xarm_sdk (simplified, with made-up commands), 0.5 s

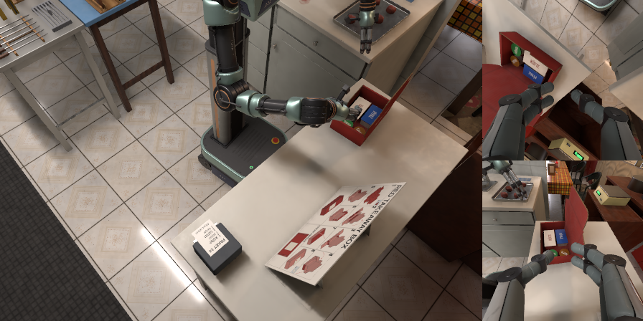R 517 -124 1112, 20 80 -56, 98 -16 11, 25, tips 0 -22 146, 12 21 147, -12 21 147. L 400 252 1031, 38 -23 -89, -37 85 -38, 26, tips 0 22 145, 12 -21 146, -12 -21 146. Base. Camera 678 -917 2024, -30 39 -87, 78 62 1
right.set_servo_cartesian([516.9, -124.2, 1112.2, 168.6, -54.9, 89.8])
right.set_gripper_position(171)
right.move_thumb(0.0, -21.7, 145.5)
right.move_index(11.5, 20.8, 146.6)
right.move_middle(-11.5, 20.7, 146.6)
left.set_servo_cartesian([399.5, 251.9, 1031.3, -157.2, 13.8, -150.7])
left.set_gripper_position(174)
left.move_thumb(0.0, 21.8, 145.4)
left.move_index(11.5, -21.1, 146.4)
left.move_middle(-11.5, -21.0, 146.5)
base.move(0.0, 0.0, 0.0)

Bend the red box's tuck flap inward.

right.set_servo_cartesian([517.1, -124.9, 1112.1, 168.6, -55.1, 89.8])
right.set_gripper_position(170)
right.move_thumb(0.0, -21.9, 145.6)
right.move_index(11.5, 20.5, 147.0)
right.move_middle(-11.5, 20.5, 147.0)
left.set_servo_cartesian([399.8, 251.2, 1031.4, -157.3, 13.8, -150.8])
left.set_gripper_position(177)
left.move_index(11.5, -21.3, 146.4)
left.move_middle(-11.5, -21.2, 146.5)
base.move(-18.7, 92.0, -1.0)
